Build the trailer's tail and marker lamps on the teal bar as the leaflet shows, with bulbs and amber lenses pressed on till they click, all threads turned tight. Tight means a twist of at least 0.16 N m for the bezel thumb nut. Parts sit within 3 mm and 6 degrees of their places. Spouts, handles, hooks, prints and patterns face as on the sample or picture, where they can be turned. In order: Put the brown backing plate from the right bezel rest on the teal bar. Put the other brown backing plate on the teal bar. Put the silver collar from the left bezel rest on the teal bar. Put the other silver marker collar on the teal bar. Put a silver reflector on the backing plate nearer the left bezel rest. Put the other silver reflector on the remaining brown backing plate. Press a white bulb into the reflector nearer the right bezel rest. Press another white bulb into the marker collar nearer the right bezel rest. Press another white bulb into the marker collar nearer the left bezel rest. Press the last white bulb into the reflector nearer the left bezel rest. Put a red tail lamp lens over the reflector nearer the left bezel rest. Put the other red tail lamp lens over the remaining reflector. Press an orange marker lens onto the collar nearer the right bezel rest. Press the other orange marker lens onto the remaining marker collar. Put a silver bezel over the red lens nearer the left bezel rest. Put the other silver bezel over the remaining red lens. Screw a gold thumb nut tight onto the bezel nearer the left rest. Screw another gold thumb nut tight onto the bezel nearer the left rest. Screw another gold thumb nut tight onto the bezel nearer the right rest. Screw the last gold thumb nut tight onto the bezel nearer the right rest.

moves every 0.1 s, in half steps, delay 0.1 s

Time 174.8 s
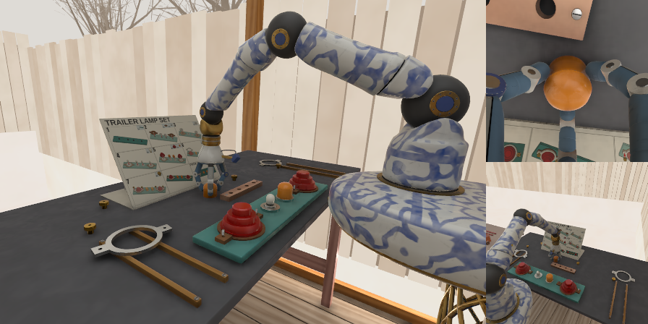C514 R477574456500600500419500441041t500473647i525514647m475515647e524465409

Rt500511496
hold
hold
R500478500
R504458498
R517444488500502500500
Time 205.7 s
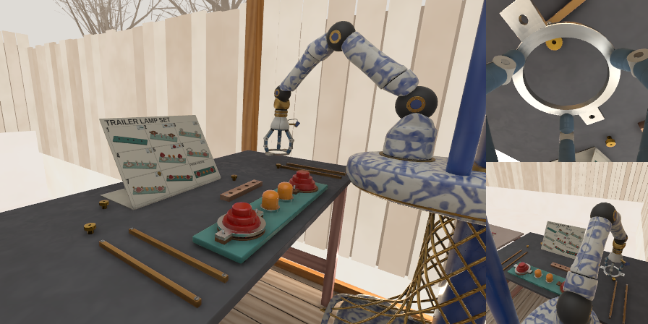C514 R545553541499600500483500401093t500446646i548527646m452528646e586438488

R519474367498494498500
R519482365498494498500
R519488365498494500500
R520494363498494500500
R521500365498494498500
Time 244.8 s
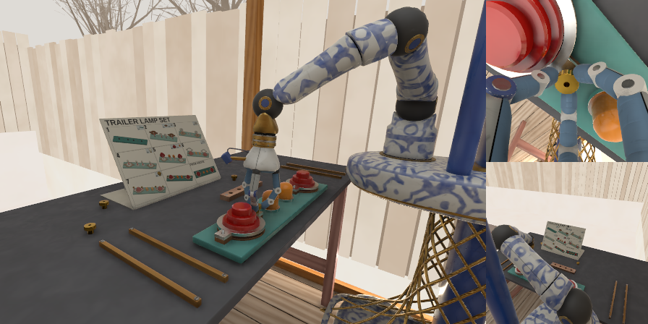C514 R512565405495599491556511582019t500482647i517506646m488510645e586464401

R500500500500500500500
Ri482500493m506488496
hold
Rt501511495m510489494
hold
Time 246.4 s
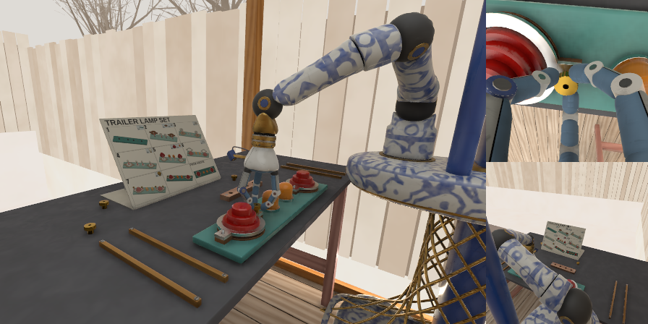C514 R511566405494599491590509543016t500483646i516502645m489511645e587466399

R504500500500514498500
R500498500500498500500t501523487i466501481m517473483
hold
R502500500t501522487i466501481m517472482
Rt501522487i466501480m518471481
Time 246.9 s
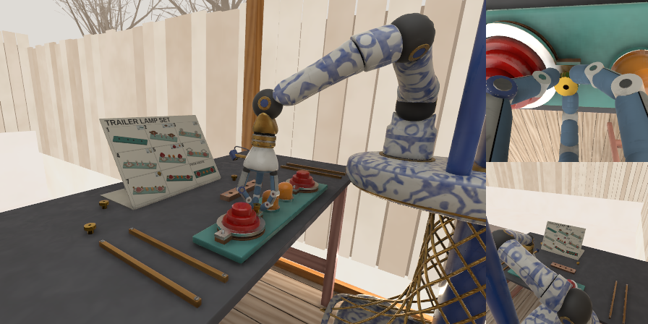C514 R511566405494599491592509539016t500484646i515503645m488511645e587466399

Rt501522487i466502481
Rt501518490i471501485m516476485
Rt500507497i490498496m507492496
Rt500499500i501500500m501500500
Rt500499500m499500500
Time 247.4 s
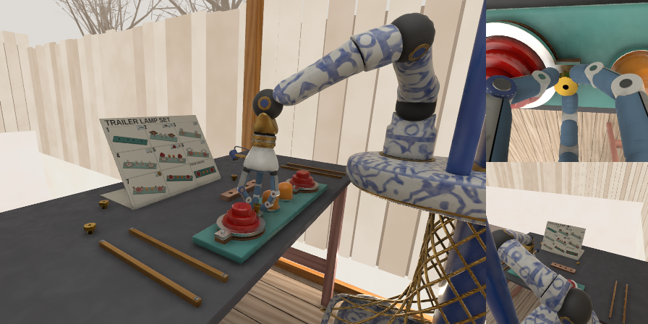C514 R511565405494599491592509539019t500482646i517502645m488512646e587466399

Rt500499500i500502500m498500500
Rt500499500i500503500m497500500
Rt500495500i503505500m495502500
Rt500494499i504507500m494501500
Rt500496500i504508501m495500501
Ri502505501m496499501
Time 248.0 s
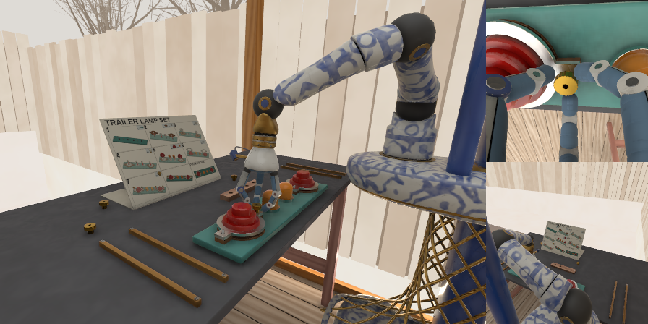C514 R512566405494599491592509539030t500476646i521508646m482513646e587466399

hold
hold
R500474500t500499500i501501500m498501500
R500448502
R499434514500496500500i501501500
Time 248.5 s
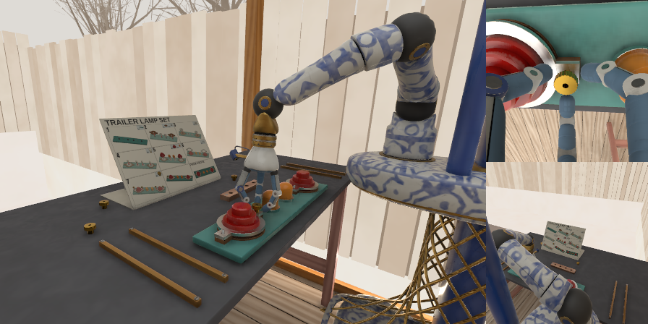C514 R511562405494599491592509539035t500475647i522512646m478513647e588463400

R493436531502492500500
R485452567502488500500e489476527
R480470603504482500500
R475480628504476498500
R474486640506472499500
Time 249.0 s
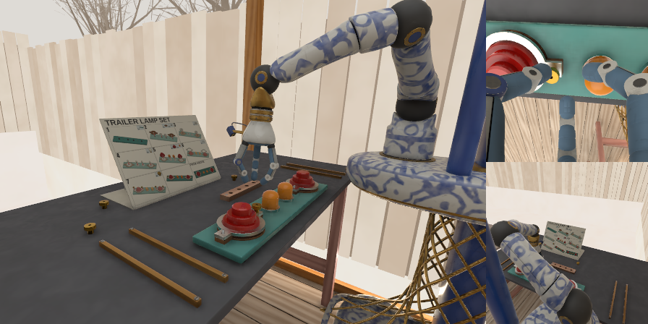C514 R508550422494600493587509549036t500474647i523513646m477513647e584457409

R474492644506468499500
R472500642506466499500e445510569
R472512644506466499500e443520571
R474522642506468499500e442528577
R474530642506468499500e446534583
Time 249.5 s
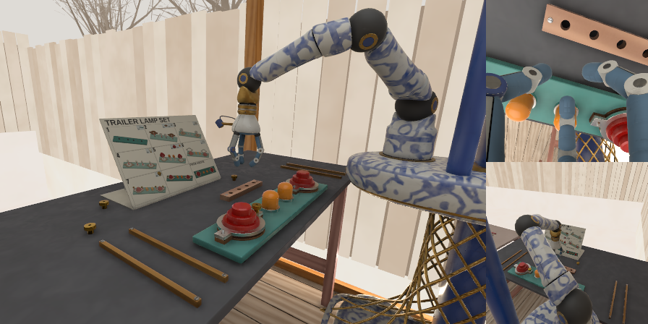C514 R501550460498600496569504572036t500474647i523513646m477513647e569460428

R474536638504468500500e447542587
R475542634504472500500
R476544622504476500500
R482536597504482500500
R488524565502490500500
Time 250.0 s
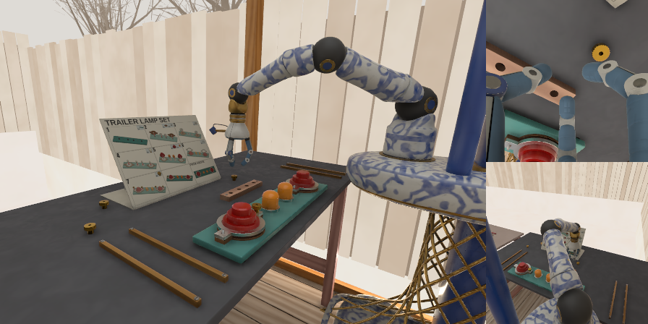C514 R495560495500600499548501587036t500474647i523513646m477513647e557472451

R493512531502496502500
R497504510
hold
R500498498500500500500
hold
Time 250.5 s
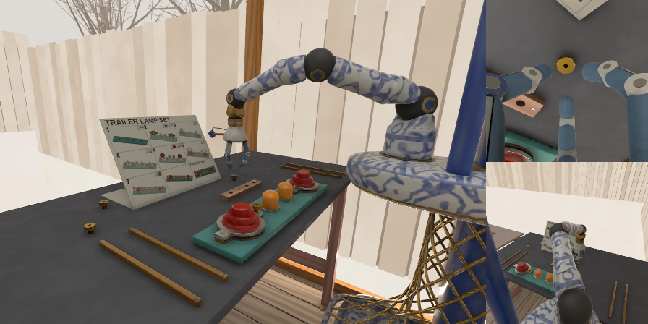C514 R494563501500600500546500589036t500474647i523513646m477513647e556474454

hold
R502518500
R504536498
R504548498
R502546500
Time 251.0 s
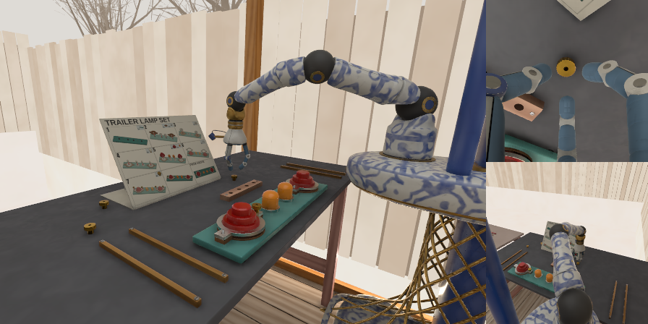C514 R494568500500600500546500589036t500474647i523513646m477513647e555477455

R500538500
R500528500
hold
R502502500
hold
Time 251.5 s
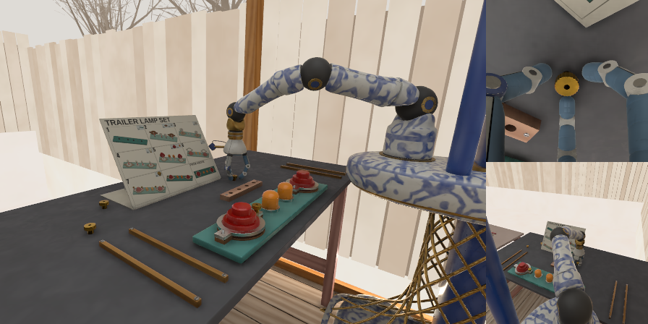C514 R495575501500600500546500589036t500474647i523513646m477513647e554480455

R500500500t500506500i495498500m505497500
Rt500511500i490495500m510494500
Rt500511500i490494500m510494500
Rt500503499i496498498m504497498
Rt500505497i494496496m507496496
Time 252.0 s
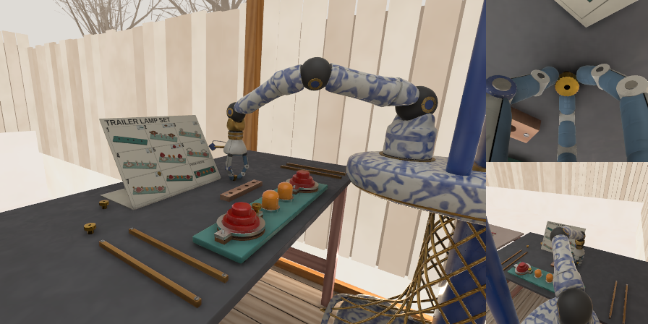C514 R495575500500600500546500589020t500482647i516509647m484510648e554480455

Rt500508495i490494494m511494493
Rm510494495
Rm509494495
Ri491495496
hold
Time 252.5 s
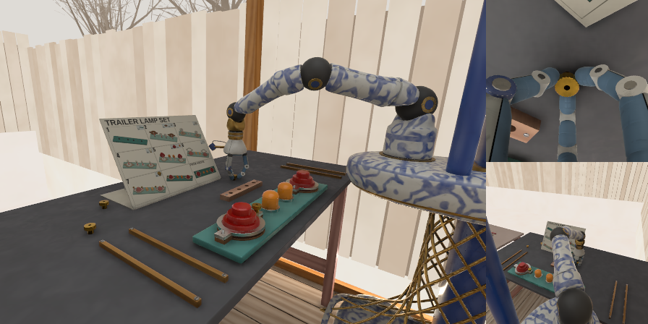C514 R495575501500600500546500589019t500483646i515509646m485509646e554480455

hold
R500482500500494500500
R500466500500482500500
R502460496500450500500e509472495
R507462495500420500500e511468495
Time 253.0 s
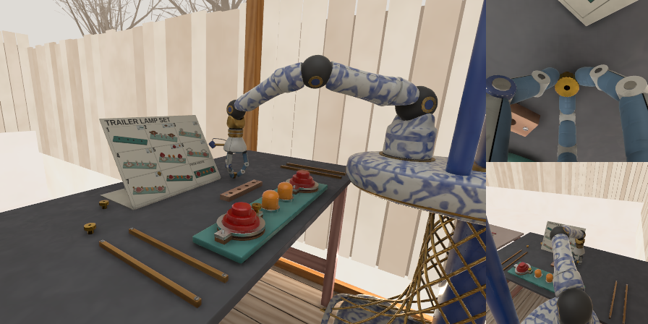C514 R495571500500600500537500593019t500483646i515509646m485509646e555476455

R507466491502402500500
R509472487502398500500
R512474483500396498500m508493496
R514476483500396498500
R514476481500398500500
